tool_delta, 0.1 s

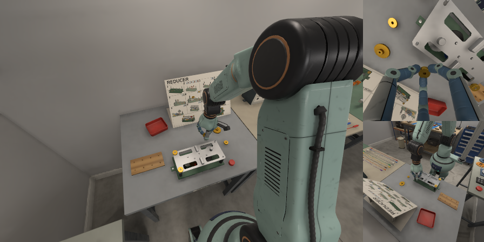R 127 600 426, 0 100 0, -91 0 -43, 19, tips 0 -16 146, 15 10 147, -16 8 147. Base. Camera 715, 0 76 65, 100 0 0

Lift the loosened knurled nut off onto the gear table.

R479521518500500547485t500513494i483489490m518492491 B500500500
